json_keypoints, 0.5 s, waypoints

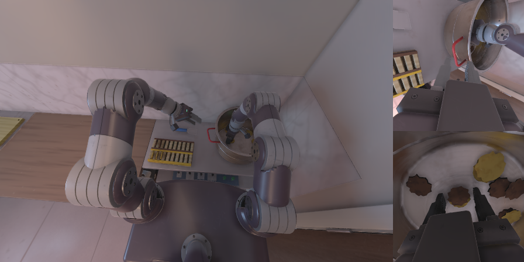R 494 -176 822, 0 0 -100, 87 -49 0, 58. L 444 45 1045, 13 -68 -72, -20 -73 65, 32. Base. Camera 13 6 1614, 55 5 -84, 9 -100 0
{"right": {"points": [494.2, -175.6, 941.8, 460.4, -156.2, 821.8, 528.3, -194.9, 821.8]}, "left": {"points": [428.2, 126.8, 1131.8, 439.1, 26.5, 1062.0, 449.2, 64.3, 1028.3]}, "base": [0.0, 0.0, 0.000]}

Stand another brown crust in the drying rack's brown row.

{"right": {"points": [493.7, -175.3, 940.8, 467.4, -160.2, 820.6, 521.3, -190.9, 820.9]}, "left": {"points": [428.3, 126.5, 1131.8, 439.1, 26.1, 1061.9, 449.3, 63.9, 1028.3]}, "base": [-0.1, -0.1, 0.000]}
